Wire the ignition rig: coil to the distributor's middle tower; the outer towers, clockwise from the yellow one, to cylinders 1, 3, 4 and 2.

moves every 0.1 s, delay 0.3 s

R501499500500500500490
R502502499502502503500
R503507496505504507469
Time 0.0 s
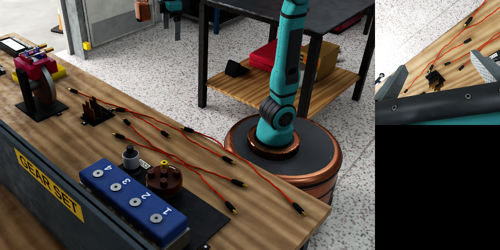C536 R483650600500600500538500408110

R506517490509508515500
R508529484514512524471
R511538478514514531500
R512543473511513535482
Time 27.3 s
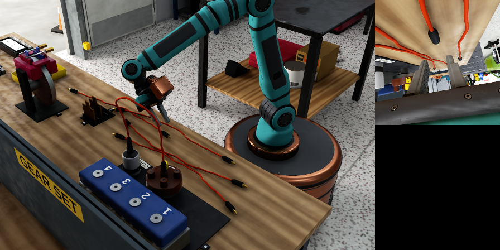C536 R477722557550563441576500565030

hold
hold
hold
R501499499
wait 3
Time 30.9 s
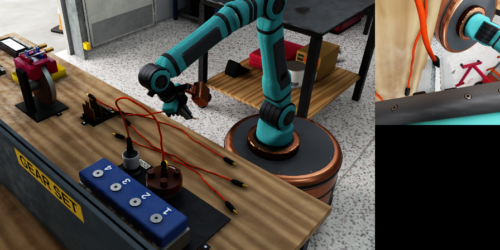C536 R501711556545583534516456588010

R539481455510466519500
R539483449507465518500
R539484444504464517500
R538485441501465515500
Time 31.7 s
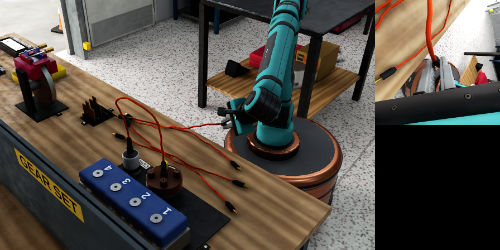C536 R531698522456569557474429566010

R502488424488481508500
R487491427484488504500
R473493432481494501500
R462495439479499498500
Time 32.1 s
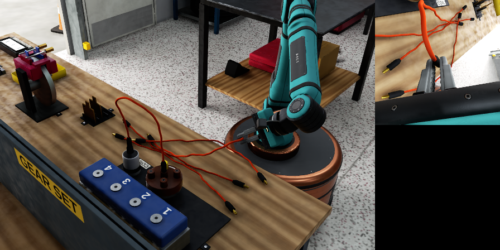C536 R540693494430564532463429560010

R454497446478503496500
R450498452477506494500
R448499457478507494500
R448499460478508494500
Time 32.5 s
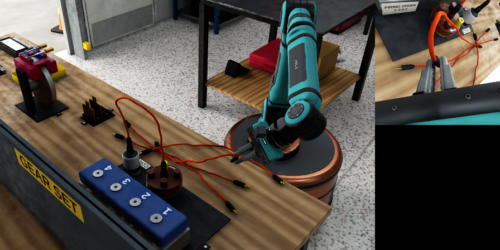C536 R529691465429569510459447575010

R449500462479508494500
R450501464480507494500
R451501466482506495500
R454502470484505496500
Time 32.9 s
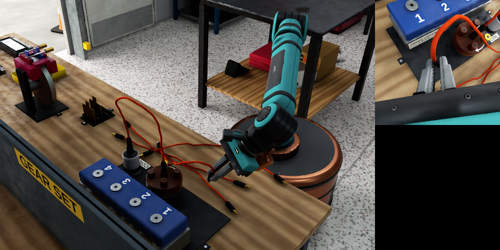C536 R513692450434575498463470588010

R457504474486505497500
R465505481490504498500
R476504489494502499500
R487502496
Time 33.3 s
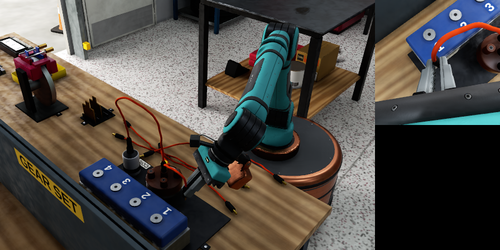C536 R494693435439578485470494595010

hold
hold
hold
hold
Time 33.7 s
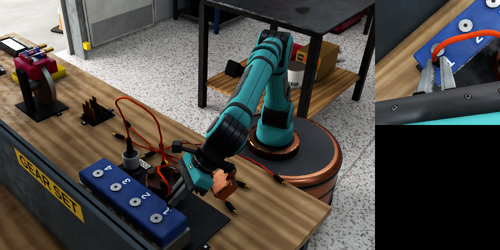C536 R488695432440578482471500596010

hold
R500498502
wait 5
R494499500
R486500497499500501500
R480503496
R480505496
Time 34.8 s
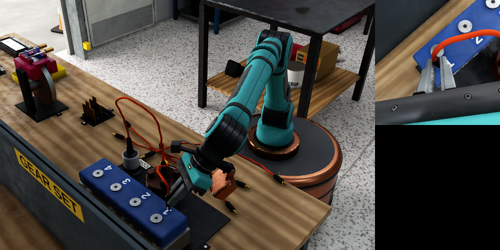C536 R487695432440578482471500596010

R486505497
R492506498
R497506500
R499506501500498500500
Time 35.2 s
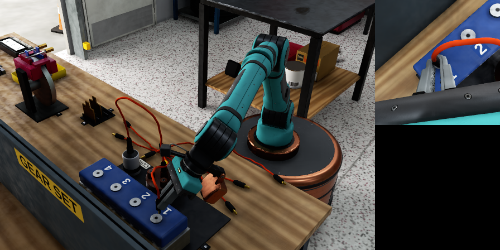C536 R480697430440577482471500596011

R500505502500492500500
R501504502500485500500
R501503502500481500500
R500504502500480500500
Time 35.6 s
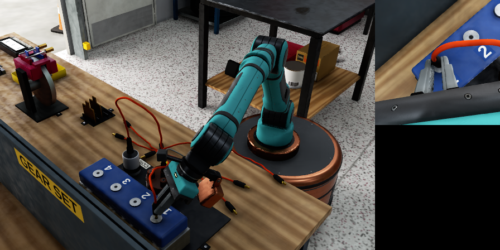C536 R478700430440577481470500595014

R500506502501483500500
R500509502501487500500
R500510502502493499500
R500509502502497498500
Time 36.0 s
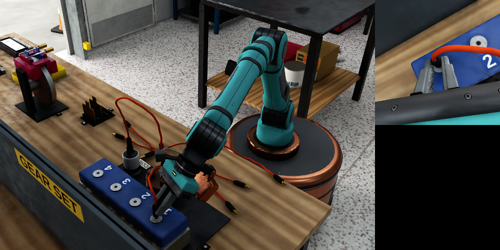C536 R478701430446577465447501585015

R500511501503500497500
R500512501
R500512501503500498500
hold
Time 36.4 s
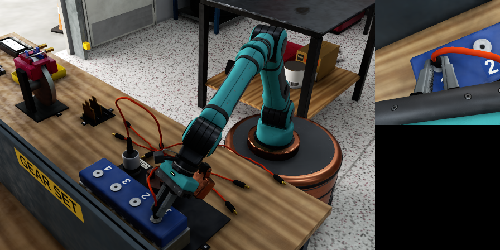C536 R478703430449577461440501580016

hold
R500507502503500497500
hold
R500507502502501498500
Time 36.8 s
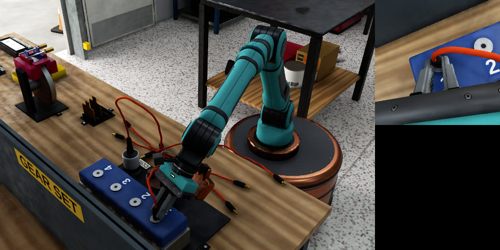C536 R478704430450577461440501580016

hold
hold
hold
R501502502501500500500
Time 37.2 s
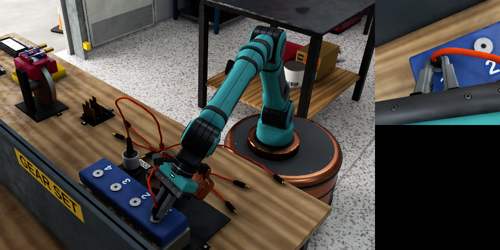C536 R478704430450578462440501580016

R501497502500500501500
R501496502
hold
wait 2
R501495502
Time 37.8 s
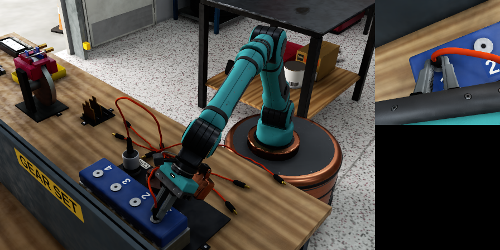C536 R478704430450577462440500580016

hold
hold
R501498501
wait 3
R501498502500500500511
hold
hold
R500498501
R501497502
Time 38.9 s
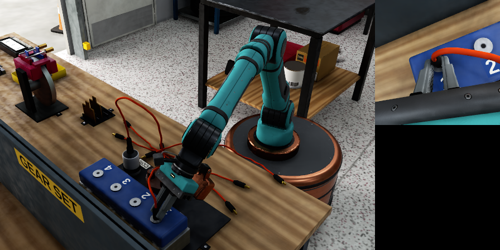C536 R478704430450577462440500580023

R505495505
R511492511498503499500
R518490520495507497500
R523488530489513494500
R525487539482520490500
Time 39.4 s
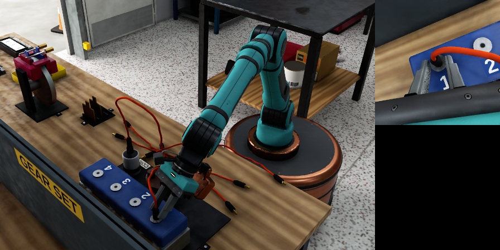C536 R480703431450577462440500580027

R523487544476527487503
R518489546472532484500
R514491546470534481500
R509493546469535479500
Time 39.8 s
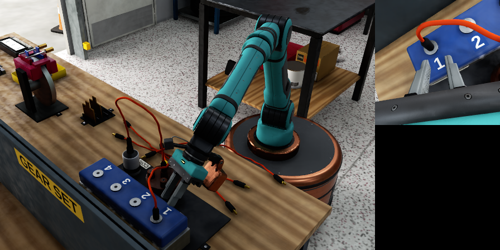C536 R486700440449576460454515587027

R505495548469536479500
R502498550470537479500
R499500552471537478500
R494502554472538478500
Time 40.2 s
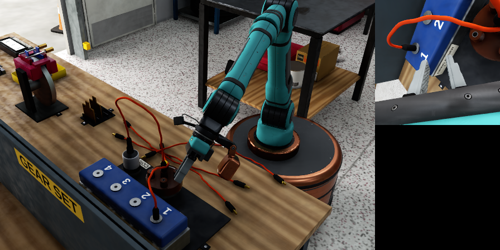C536 R492696459448571453508559581030

R490505556473539479500
R487508557474540480500
R485510558474540480500
R483511557474541481500
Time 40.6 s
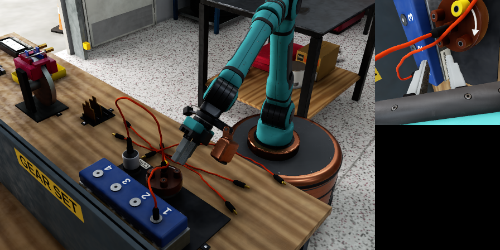C536 R491697476445569453553572545030

R482514556474542481500
R480516554475543482500
R478519551475543483500
R475522546476543485500
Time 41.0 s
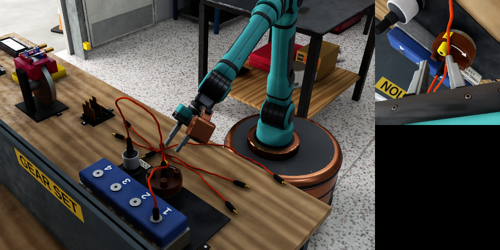C536 R485701498441570459580558485030

R473527540477542487500
R471533532480538489500
R473533523485530492500
R480526513491519495500
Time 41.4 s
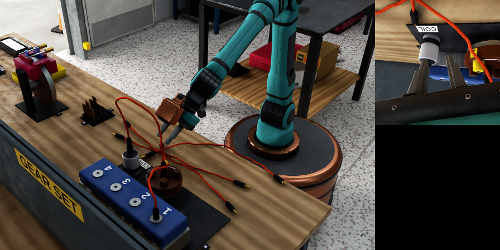C536 R476708517438573470565525428030

R488516505
R495507502
hold
R500499500500500500500
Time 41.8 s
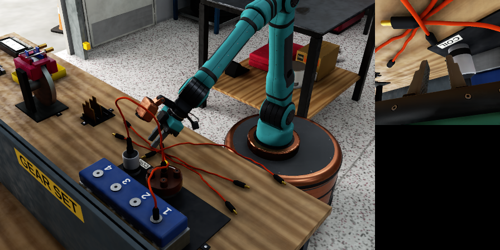C536 R466721526437575480531501405030

hold
hold
R499504501500497502495
R497510500499494503500
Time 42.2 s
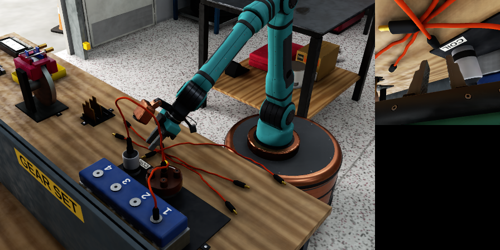C536 R465723526437575481529500404030

R497518500499492503500
R497522500499493502500
R499519501
R500513501
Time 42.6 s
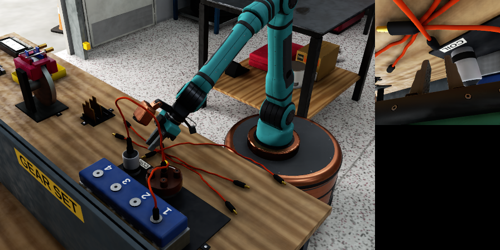C536 R464725526436574477534500406025

R501505501499499500500
R500501501
hold
R500499501500500500475
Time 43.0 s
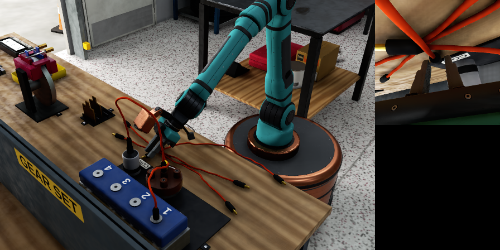C536 R463732525437573474538500408025

hold
hold
hold
hold
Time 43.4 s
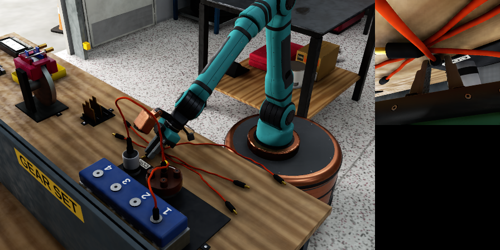C536 R463733525437573473539500408016

hold
hold
R499493503500503500500
R496486506500506501500
R489477514500513501500
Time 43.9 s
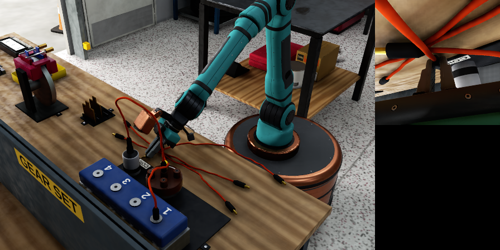C536 R463733525437573473539500408010

R482471523500520501500
R475472534500527500500
R470476542500532501500
R468485549501535502500
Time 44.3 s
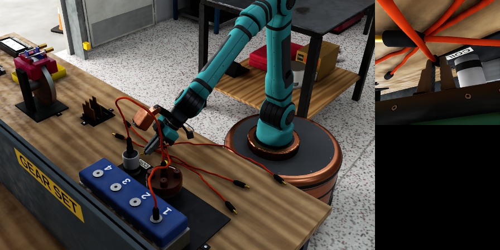C536 R460727528434572480529500404010

R469492553501535503500
R474497558502533503500
R481499562502530504500
R490502564502525504500
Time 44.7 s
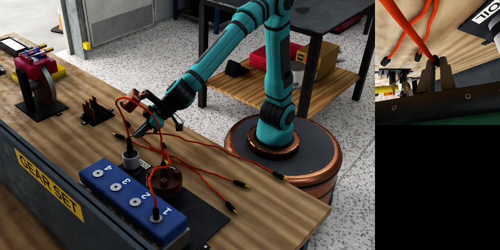C536 R450720542431572504494500400010

R498504564502520504500
R504505562502516503500
R507507560503513503500
R505511556503511503500
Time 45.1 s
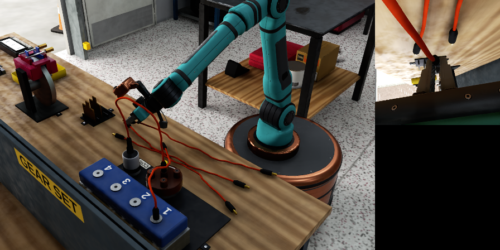C536 R442720567435568534453499412010

R503515551503509503500
R500520538503506503500
R498522526503504503500
R497519514
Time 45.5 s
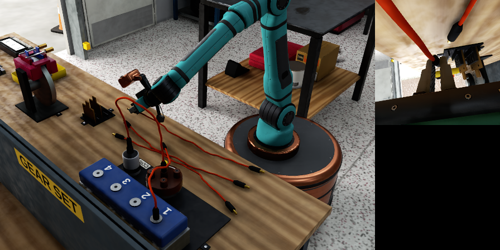C536 R443724588439564546439499421010

R498512507501501501521
hold
R501500501
hold
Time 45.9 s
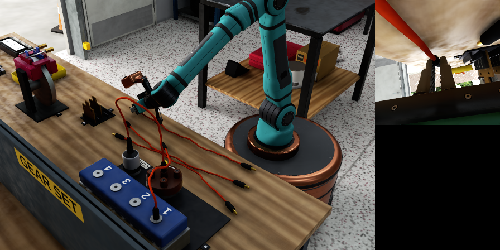C536 R442731597439561551435500424010

hold
hold
hold
hold
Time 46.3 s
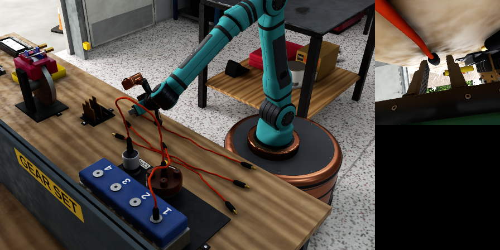C536 R442732598439561551435500424031

R501499500
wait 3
R501492500
R502483498
R507471489498501501500
R513464479496501501500
R522464463494503501500
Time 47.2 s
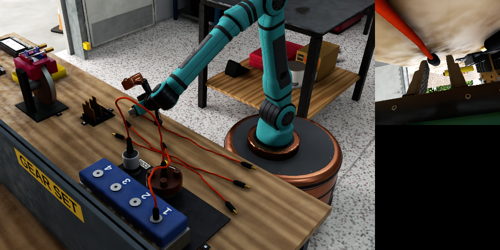C536 R442731597439561551435500424031

R529468451492506500500
R534474442490509500500
R537478438489511499500
R538484436490513498500
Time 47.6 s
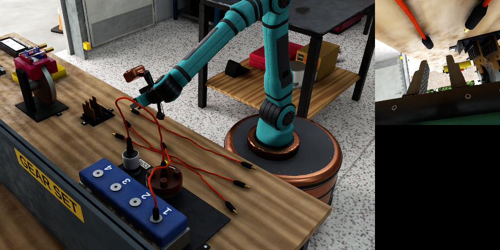C536 R446720590440562550434496425031

R537490435492515496500
R535499436496519494500
R533508438499522492500
R529520446502523491500
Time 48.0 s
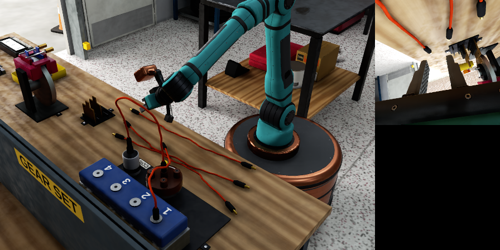C536 R462711564448570549423487438031

R523528458504521491500
R514527477504514493500
R506521494503508496500
R502511503
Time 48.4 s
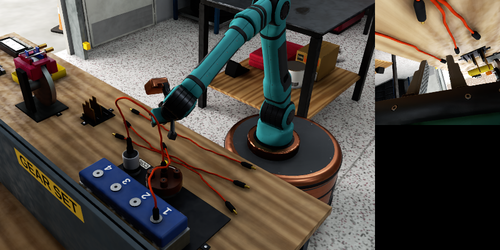C536 R473714544467574558410493458031

hold
hold
hold
R500504501499500500491
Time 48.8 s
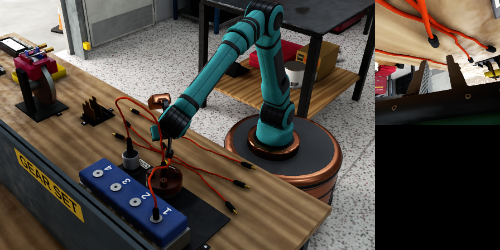C536 R476723538480573565404500470031

R500511501
R500517501500499500500
R500520501
R500517501
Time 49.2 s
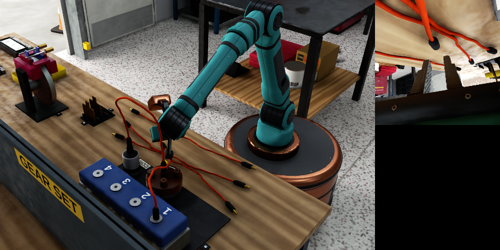C536 R476724538480573565404500470022

R500513501
hold
R501502501
hold
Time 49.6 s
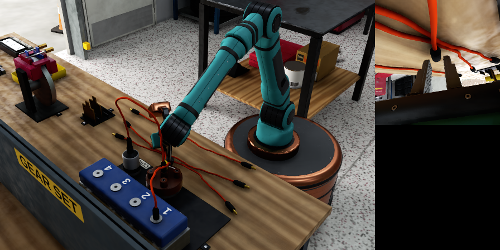C536 R476731538479574565405500470022

hold
hold
R500499497509507502500
R501500494515513504500
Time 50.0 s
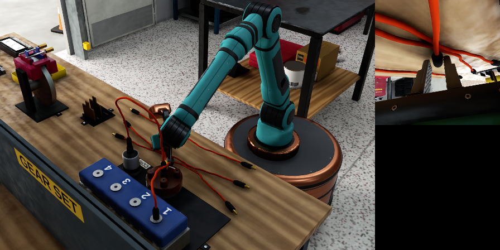C536 R476732538479574564405500470022

R501502493514512503500
hold
hold
hold
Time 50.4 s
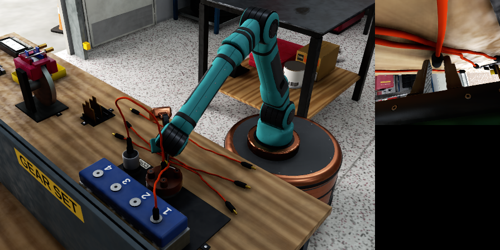C536 R476733537484566574402500480022

R500498497504502500500
hold
hold
R500498498501496499500
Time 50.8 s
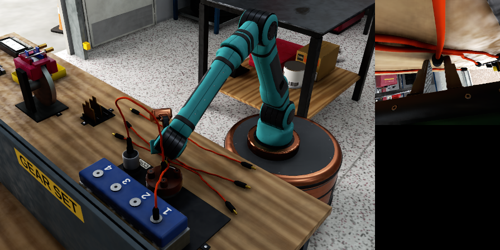C536 R477733537485565574402499480022

R500498498499490499500
R501497499497485499500
R501497499496483499500
R500497501497488499500
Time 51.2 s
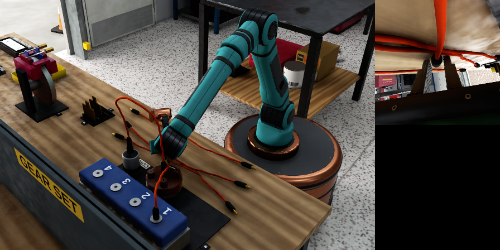C536 R476733537483566573403500477022

hold
hold
hold
hold
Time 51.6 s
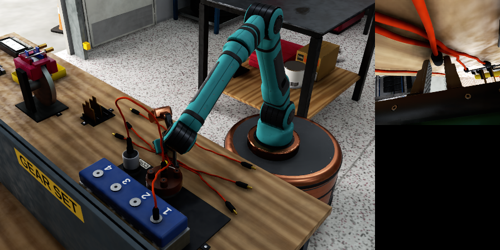C536 R476733536471569566408500460022

R501498501
hold
R501498502
hold
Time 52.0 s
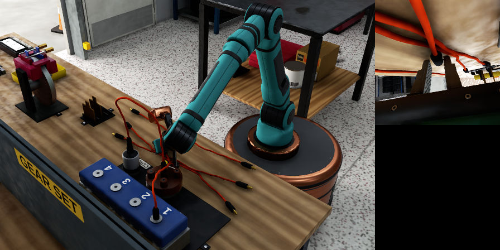C536 R476733537471569566408500460022

hold
hold
hold
R503499503500497501500
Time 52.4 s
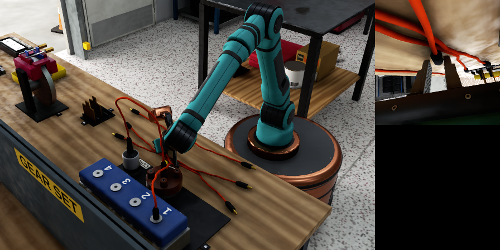C536 R476733537471569566408500460022

R506499504500495501500
R511499504501492501500
R514500502502490501500
R514500500502491501500
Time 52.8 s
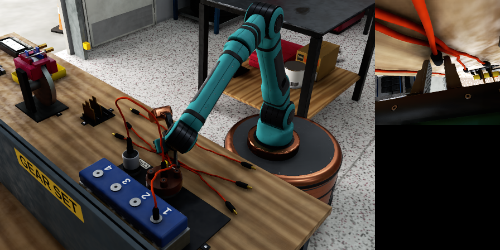C536 R477733537469569565410500457022

R511499498502495501500
hold
hold
hold
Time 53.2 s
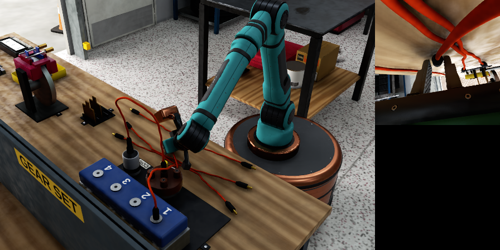C536 R482733537461567563415500448022

hold
hold
hold
R501499500499500500490
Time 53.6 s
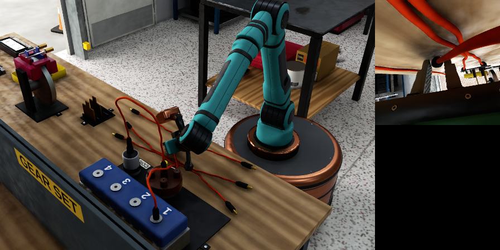C536 R482733537461567564415500448022

R501499500499500500490
R501499500500500500480
hold
hold
